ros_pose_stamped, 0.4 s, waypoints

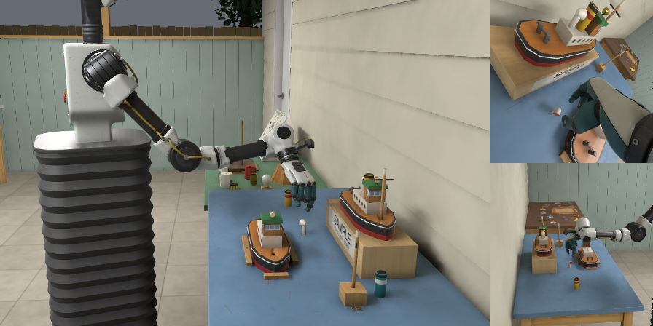R 555 -387 93, -1 1 -100, 20 -98 -1, 18, tips 15 24 124, 16 70 125, 6 43 73, -10 40 65, -21 39 59. Base. Camera -97 -1679 577, 33 91 -24, 94 -34 1
pose: {position: {x: 0.5551, y: -0.3867, z: 0.0926}, orientation: {x: -0.995, y: -0.100, z: 0.005, w: 0.004}}
gripper: {position: 0.0177}
thumb: {thumb_x: 0.0154, thumb_y: 0.0242, thumb_z: 0.1239}
index: {index_x: 0.0157, index_y: 0.0703, index_z: 0.1249}
middle: {middle_x: 0.0061, middle_y: 0.0433, middle_z: 0.0734}
ring: {ring_x: -0.0101, ring_y: 0.0400, ring_z: 0.0650}
little: {little_x: -0.0211, little_y: 0.0392, little_z: 0.0588}
base: {forward: 0.0000, left: 0.0000, turn_left: 0.000}

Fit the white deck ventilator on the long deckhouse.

pose: {position: {x: 0.5558, y: -0.3849, z: 0.0786}, orientation: {x: -0.997, y: -0.074, z: 0.003, w: 0.003}}
gripper: {position: 0.0228}
thumb: {thumb_x: 0.0151, thumb_y: 0.0200, thumb_z: 0.1243}
index: {index_x: 0.0152, index_y: 0.0728, index_z: 0.1255}
middle: {middle_x: 0.0060, middle_y: 0.0436, middle_z: 0.0738}
ring: {ring_x: -0.0097, ring_y: 0.0401, ring_z: 0.0658}
little: {little_x: -0.0213, little_y: 0.0388, little_z: 0.0597}
base: {forward: 0.0000, left: 0.0000, turn_left: -0.001}
